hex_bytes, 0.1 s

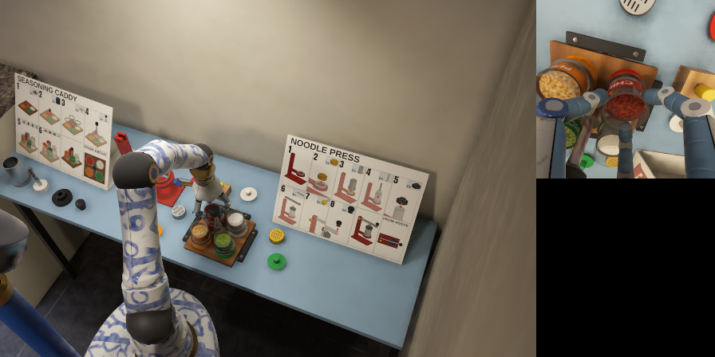R -245 1353 936, 0 100 0, 65 0 76, 48, tips 0 -32 146, 28 16 146, -27 16 146. Base. Camera 2195, -4 79 61, 100 5 0

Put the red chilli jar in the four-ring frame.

7FE8007EB800800800C40800800800800800800800800800800800800
